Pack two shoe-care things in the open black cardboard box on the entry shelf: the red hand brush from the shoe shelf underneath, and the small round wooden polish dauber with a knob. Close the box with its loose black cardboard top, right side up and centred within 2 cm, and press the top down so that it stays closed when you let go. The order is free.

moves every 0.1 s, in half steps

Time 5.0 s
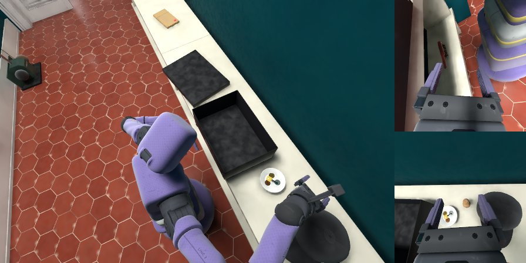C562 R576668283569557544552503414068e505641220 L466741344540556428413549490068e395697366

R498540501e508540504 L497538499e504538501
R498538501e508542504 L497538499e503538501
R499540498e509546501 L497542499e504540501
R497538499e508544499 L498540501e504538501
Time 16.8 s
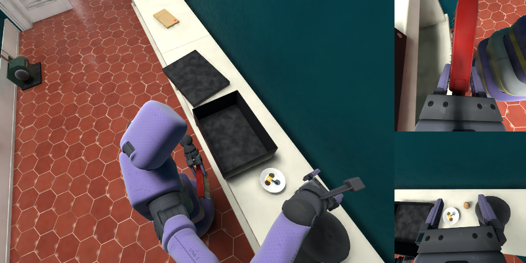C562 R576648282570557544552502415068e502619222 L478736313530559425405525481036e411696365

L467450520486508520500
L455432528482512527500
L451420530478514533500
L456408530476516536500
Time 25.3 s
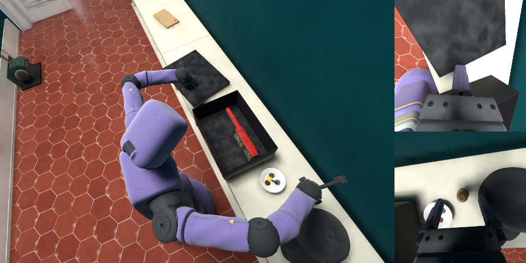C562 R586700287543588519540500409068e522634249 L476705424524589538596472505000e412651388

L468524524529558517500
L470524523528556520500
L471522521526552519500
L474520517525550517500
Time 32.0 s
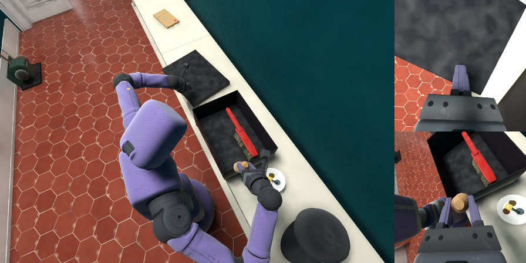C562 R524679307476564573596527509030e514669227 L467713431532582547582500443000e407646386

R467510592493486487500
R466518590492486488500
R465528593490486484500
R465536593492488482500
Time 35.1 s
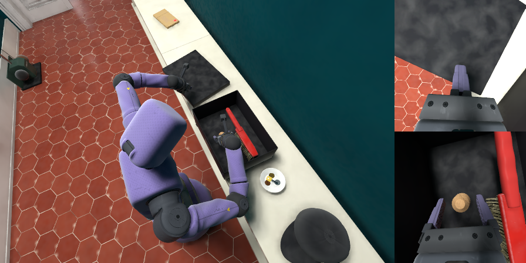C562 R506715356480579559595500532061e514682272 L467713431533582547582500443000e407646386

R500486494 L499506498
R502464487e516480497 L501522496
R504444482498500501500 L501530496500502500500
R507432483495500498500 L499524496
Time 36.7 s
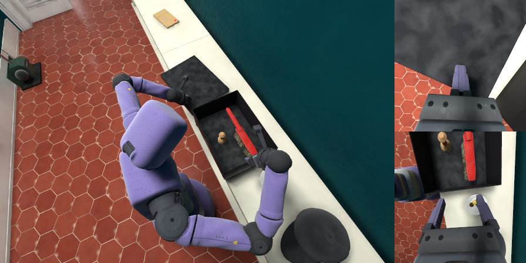C562 R536677312486590541592496539061e524659246 L465720418533582547582500442000e406646385

R542490413 L498482494
R531492432499498498500 L495468498
R520496455 L492462496
R509498478 L495462498
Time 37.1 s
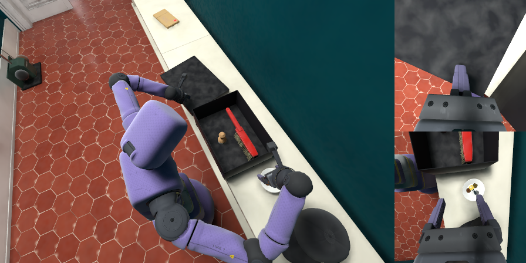C562 R544675297486590541591496541061e521657237 L464715417533582547582500442000e404642384

L497470499
hold
hold
L499498498
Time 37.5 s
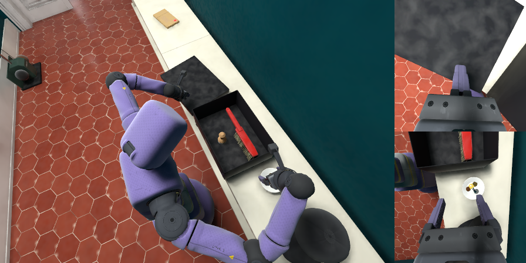C562 R544675297486591540591496541061e521657236 L464711417533582547582500442000e403640383

hold
hold
L484496503513504506510
L472494510528508514500
L464492513536510517500
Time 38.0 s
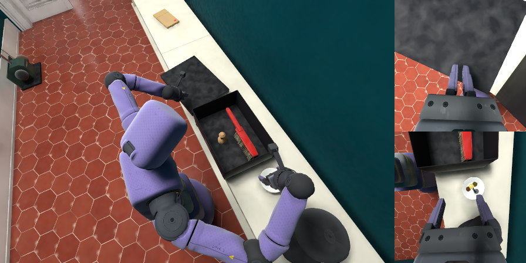C562 R544675297486591540591496541061e521657236 L460710419530577556579513440010e403639382

L460488512540512518507
L457486511540512518500
L455488511540514518506
L455488509540516518500
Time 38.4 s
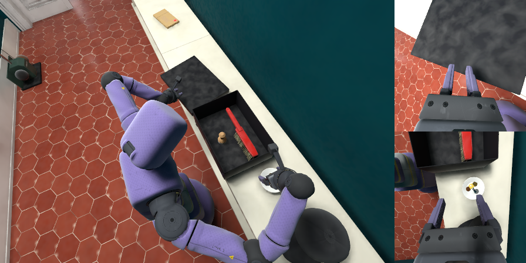C562 R544675297486591540591496541061e521657236 L451708422527561574569542441022e401637381

L456488507540518518506
L458492506538518518500
L459496504536520519507
L461504503536524519500e499518504
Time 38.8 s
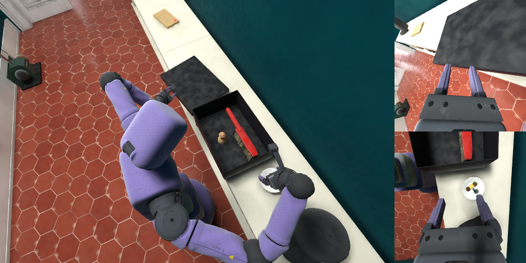C562 R544675297486591540591496541061e521657236 L442707423532542585552567447035e400637380

L461512505538528518508
L468522505539532520500
L475530507541536520508
L481536507540538518500
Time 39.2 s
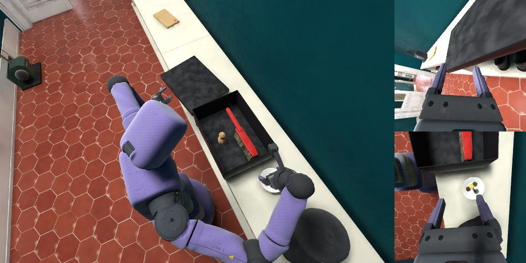C562 R544675297486591540591496541061e521657236 L435712425549522584529587460051e403645383

L487540507538538518507
L493538505538538517500
L499534504535536515506
L504530505534534513500
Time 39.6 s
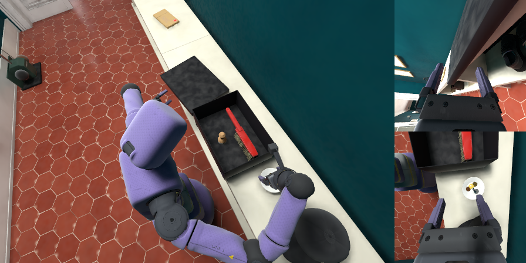C562 R544675297486591540591496541061e521657236 L435721426571507570509598481064e409661386

L508524506532530512504
L510518505527526510500
L510514503522520507500
L504506501514510504500
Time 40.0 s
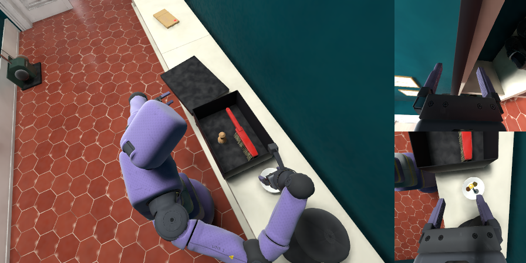C562 R544675297486591540591496541061e521657236 L437725427583500556500600499068e413673384

L500500500
hold
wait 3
L500496500
hold
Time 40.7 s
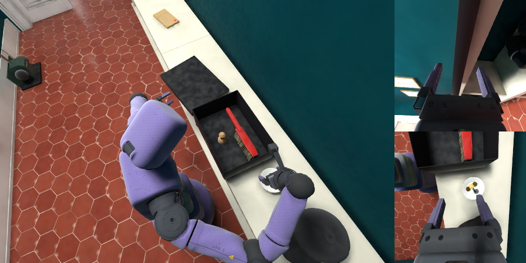C562 R544675297486591540591496541061e521657236 L437725427582500557500600500068e413674383

hold
hold
L508498506500500500495
L519500512500500500489
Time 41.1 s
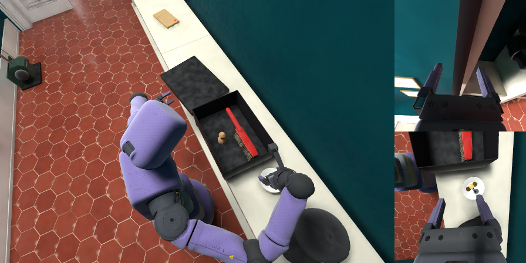C562 R544675297486591540591496541061e521657236 L439725429582500557500600500068e413674384

L522500514
L522498514501500502489
L521496512
L518496510500500500500
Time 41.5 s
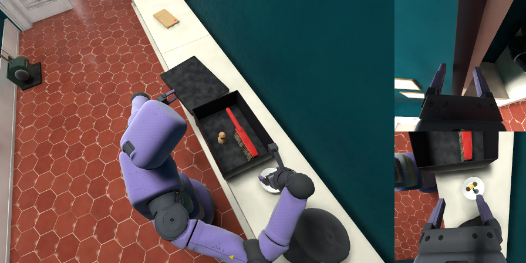C562 R544675297486591540591496541061e521657236 L444725432582500557499600500053e415674384

L510498505
hold
L499498498
L497498499500500500460
L499498498500500500460
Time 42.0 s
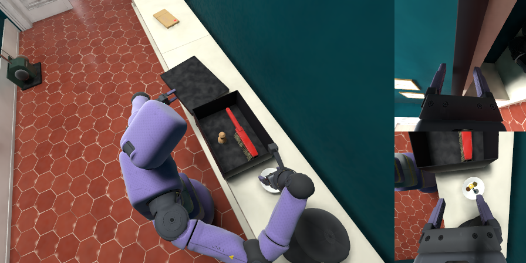C562 R544675297486591540591496541061e521657236 L444725433582500557500600500053e415674384

L499498498500500500460
L499498498500500500467
hold
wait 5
L499500496
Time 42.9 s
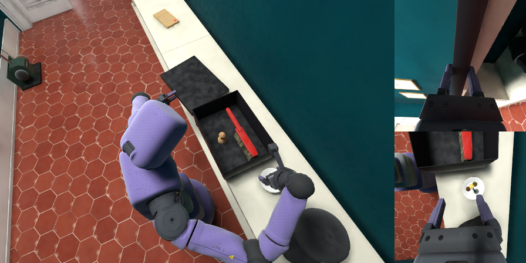C562 R544675297486591540591496541061e521657236 L444725433582500557500600500029e415674384

hold
hold
L499498498
R497490497e500498506 L499490498e500494500
R497478497501500497500e499490509 L499478498e495482498
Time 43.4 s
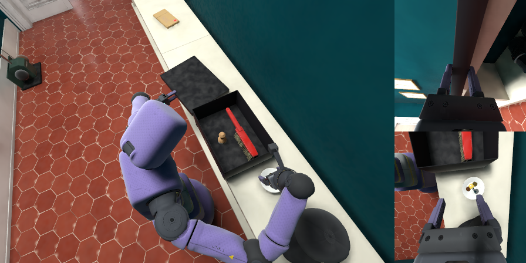C562 R544675297487591540591496540061e521657237 L444725433582501557499600500029e415673384

R497466497e498478511 L499464498e490470495
R499456496e498468513 L499452496501500497500e488460496
R499446498e500462517 L499444496e487448498
R497448499e500462517 L499446498e487450500
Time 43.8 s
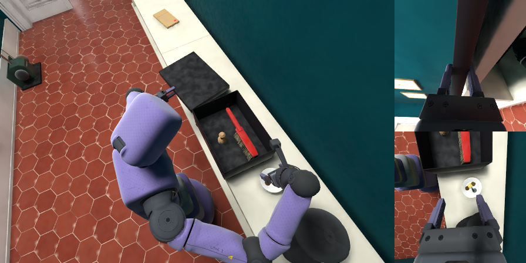C562 R544665297487590541591494541061e520650239 L444715432582500557500600499029e412664384

R497458497e498466511 L499456498502500499500e492462496
R499462496e497466510 L499460498e494468496
R499462498e497464510 L499458498e494464496
R499464498e497464510 L499460498e496466495
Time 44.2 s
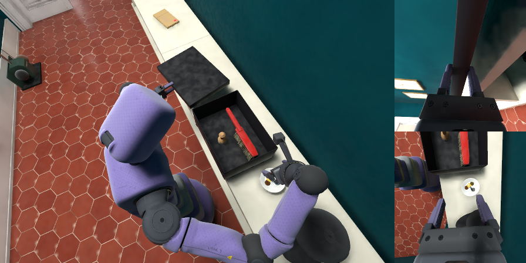C562 R544656297487590541591494540061e520642240 L444706433582500557500600500029e410655383

R499460496e497464510 L499460496e496464495
R497460497e497464510 L499458496e494464496
R497460499e497464510 L499458498e494464496
R499464498e498464511 L499462498e496468495
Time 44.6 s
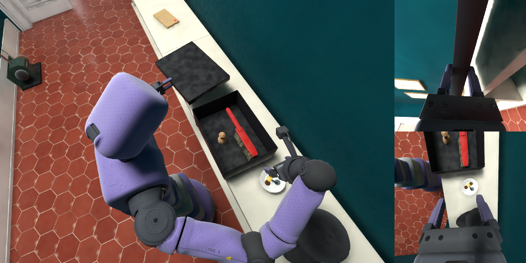C562 R544647297487590541591494541061e519634241 L444697433582500557500600500029e408646382

R499464496e498466511 L499462498e496466495
R499466496e498468511 L499462496e494468496
R499474498e497472510 L499470496e497478492
Re497484510 Le500494489
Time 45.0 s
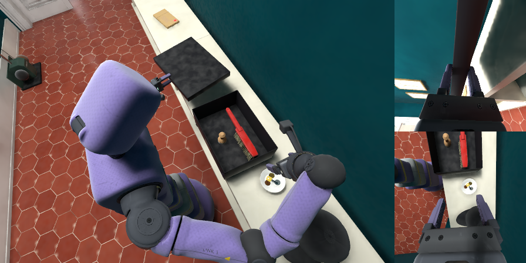C562 R544641297487591541591495541061e518627242 L444690433582500557500600500029e407640381

R499496496501500502500
hold
hold
hold
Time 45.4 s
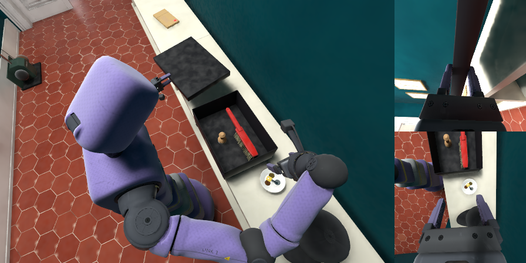C562 R545640297486590541591495541061e518627243 L444690433582500557500600500029e407640380

R497498497 L507494485499502498500
L516494473499504496500
L525492462499504496500
L533490448498506494500
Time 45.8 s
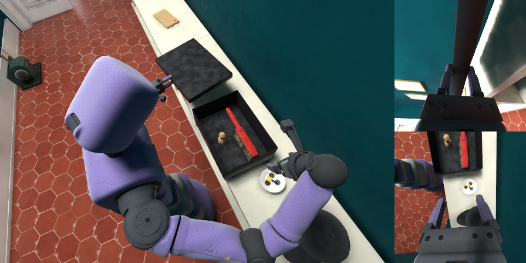C562 R544640297486590541591495541061e518627243 L448690428583500555501600499029e407638381

L543488434498508494500
L548488424498510494500
L551486415498510494500
L552486408499508496500
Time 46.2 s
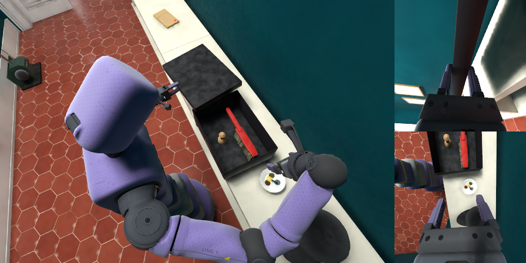C562 R544640297486590541591495541061e518627243 L458688412586498551504600496029e406634382

L552484406501508496500
L551484404
L549486404503506497500
L549488403503506497500
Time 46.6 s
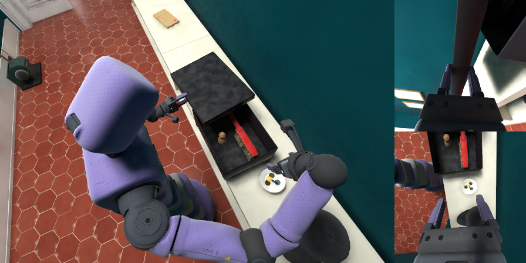C562 R544640297486590541591495541061e518627243 L470685392588496548506600497029e407636382

L549490403501506497500
L546492401501506497500
L546496401
L544500402502504499500
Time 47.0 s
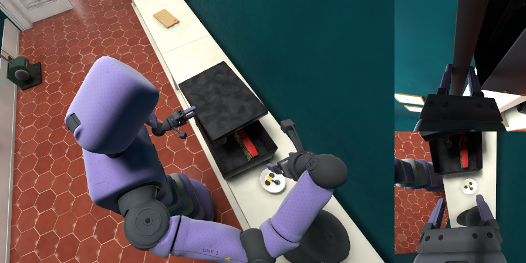C562 R544640297486590541591495541061e518627243 L480684371589495545507600498029e410646378

L540504408503506501500e532554470
L536506415
L530506428501504504500
L524506441
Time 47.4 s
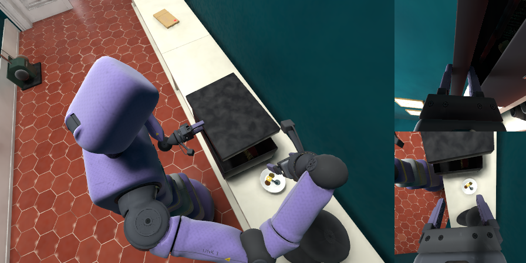C562 R545640296486590541591495541061e518627243 L488685354590497543504600499029e416658370

L516504456501502502500
L510502469
L505502483
L501500496
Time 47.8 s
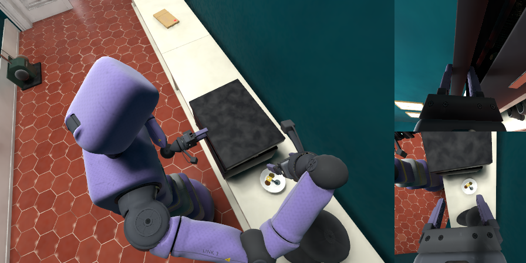C562 R545640296486590541591495541061e518627243 L491686347591498542503600499029e418662366

hold
L498498501500500500500
hold
hold
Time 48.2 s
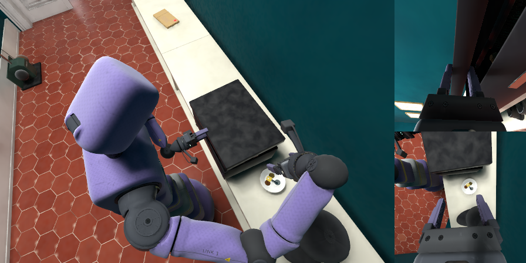C562 R545640296486590541591495541061e518627243 L491686347591498542503600499029e418662366

L498504501498500501500
L498510501497500503500
L498514501495500504500
L499514503495500504500
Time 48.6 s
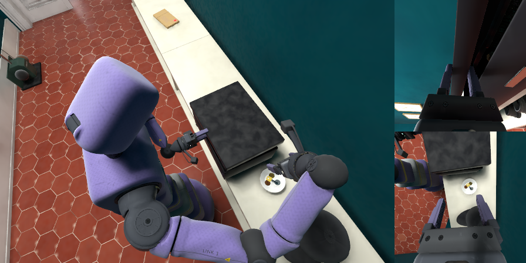C562 R545640296486590541591495541061e518627243 L491688347591501542500600496029e418662366

L499510503498500505500
L500506500499500504500
L499504498497500503500
L497504499
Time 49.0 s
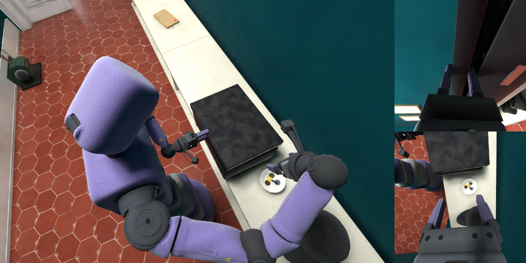C562 R545640296486590541591495541061e518627243 L492691347590506542496600494029e418662366

L497502499498502501500
L499500498500504500500
L500498500500506500500
L498498501
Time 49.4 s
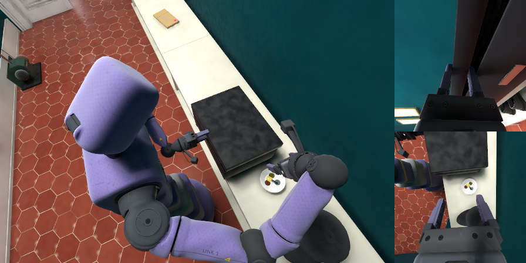C562 R545640296486590541591495541061e518627243 L492691347592507540495600493029e418661367

L497498499503502501500
L497500499503502503500
L497500499501500504500
L497500499501500504500
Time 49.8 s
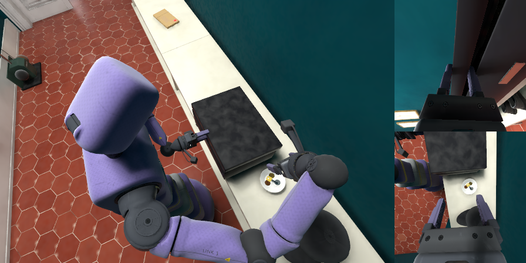C562 R544640296486590541591495541061e518627243 L492691347592509539492600494029e418661367

L497500499503500503500
L497498499503500503500
L492498496
L488498496
